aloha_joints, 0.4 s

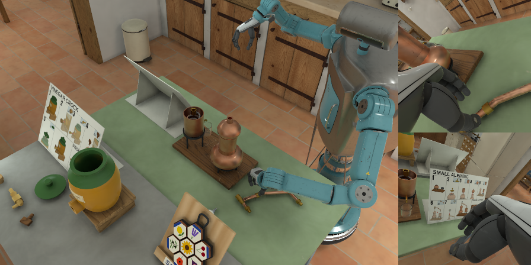R joints 75 53 -32 114 70 -95 49, 523 -252 350, 0 26 -96, 100 1 1, 28, tips 15 25 124, 22 69 125, 4 68 125. L joints 23 55 -11 95 87 -76 -57, 458 353 70, 0 0 -100, -42 91 0, 38, tips 15 -20 124, 21 -73 125, 4 -73 125. Torso joints 254. Base. Camera 639 1168 1184, 5 -71 -71, -100 -7 0
[0.405, 0.954, -0.191, 1.663, 1.513, -1.324, -0.987, 0.40, 0.015, -0.020, 0.124, 0.021, -0.073, 0.125, 0.004, -0.073, 0.125, 1.317, 0.929, -0.566, 1.984, 1.221, -1.651, 0.862, 0.29, 0.015, 0.025, 0.124, 0.022, 0.069, 0.125, 0.004, 0.068, 0.125, 0.254, 0.000, 0.000, 0.000]

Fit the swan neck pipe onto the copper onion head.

[0.357, 0.907, -0.218, 1.618, 1.477, -1.262, -1.055, 0.29, 0.015, -0.024, 0.124, 0.021, -0.069, 0.125, 0.004, -0.071, 0.125, 1.317, 0.929, -0.566, 1.984, 1.221, -1.651, 0.862, 0.30, 0.015, 0.025, 0.124, 0.022, 0.069, 0.125, 0.004, 0.068, 0.125, 0.254, 0.000, 0.000, 0.000]
